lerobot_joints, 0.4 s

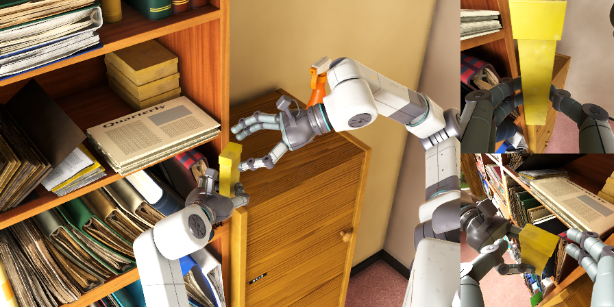R joints 136 92 -92 127 -89 65 -75, 435 -293 1524, 86 27 -43, 36 -92 15, 76, tips 0 -47 145, 12 46 147, -12 46 147. L joints 64 -4 -47 75 -89 60 -132, 461 -284 1427, -8 -96 -28, -99 10 -4, 19, tips 0 17 145, 12 -19 146, -12 -18 146. Torso joints 445. Camera 174 678 2281, 23 -76 -61, -96 -29 0
{"right_j1.pos": 136.0, "right_j2.pos": 91.6, "right_j3.pos": -92.3, "right_j4.pos": 127.5, "right_j5.pos": -88.5, "right_j6.pos": 65.1, "right_j7.pos": -74.6, "right_grip.pos": 61, "right_thumb_x.pos": 0.0, "right_thumb_y.pos": -47.3, "right_thumb_z.pos": 145.3, "right_index_x.pos": 11.5, "right_index_y.pos": 46.4, "right_index_z.pos": 146.9, "right_middle_x.pos": -11.5, "right_middle_y.pos": 46.2, "right_middle_z.pos": 146.6, "left_j1.pos": 64.0, "left_j2.pos": -3.9, "left_j3.pos": -46.5, "left_j4.pos": 74.8, "left_j5.pos": -88.8, "left_j6.pos": 59.8, "left_j7.pos": -131.7, "left_grip.pos": 15, "left_thumb_x.pos": 0.0, "left_thumb_y.pos": 17.3, "left_thumb_z.pos": 145.0, "left_index_x.pos": 11.5, "left_index_y.pos": -18.9, "left_index_z.pos": 146.4, "left_middle_x.pos": -11.5, "left_middle_y.pos": -18.4, "left_middle_z.pos": 146.3, "t1.pos": 445.1}

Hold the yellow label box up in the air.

{"right_j1.pos": 138.0, "right_j2.pos": 103.8, "right_j3.pos": -95.5, "right_j4.pos": 125.3, "right_j5.pos": -75.4, "right_j6.pos": 76.5, "right_j7.pos": -105.0, "right_grip.pos": 61, "right_thumb_x.pos": 0.0, "right_thumb_y.pos": -47.3, "right_thumb_z.pos": 145.2, "right_index_x.pos": 11.5, "right_index_y.pos": 46.8, "right_index_z.pos": 146.9, "right_middle_x.pos": -11.5, "right_middle_y.pos": 46.6, "right_middle_z.pos": 146.6, "left_j1.pos": 60.1, "left_j2.pos": -9.2, "left_j3.pos": -52.8, "left_j4.pos": 72.3, "left_j5.pos": -91.4, "left_j6.pos": 56.0, "left_j7.pos": -139.2, "left_grip.pos": 3, "left_thumb_x.pos": 0.0, "left_thumb_y.pos": 1.4, "left_thumb_z.pos": 138.5, "left_index_x.pos": 11.5, "left_index_y.pos": -5.5, "left_index_z.pos": 141.6, "left_middle_x.pos": -11.5, "left_middle_y.pos": -5.5, "left_middle_z.pos": 141.7, "t1.pos": 444.9}
